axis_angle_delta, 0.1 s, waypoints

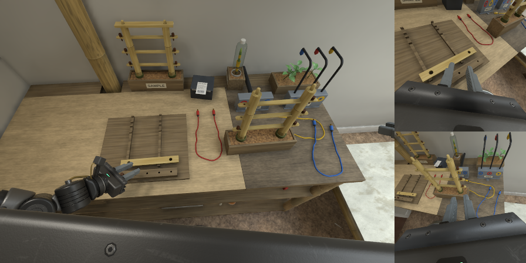R 422 -452 398, 69 38 -62, 48 -88 0, 17. L 364 264 131, 66 -46 -59, -57 -82 0, 29. Base. Head 5 57. Camera 119 6 796, 54 4 -84, 8 -100 0

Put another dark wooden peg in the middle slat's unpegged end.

right position: 0.1 0.1 0.0; gripper: 1.6
left position: -4.0 6.9 -1.2; rotation: 0.01 0.00 1.00 10.1
head: 0.3 -0.4
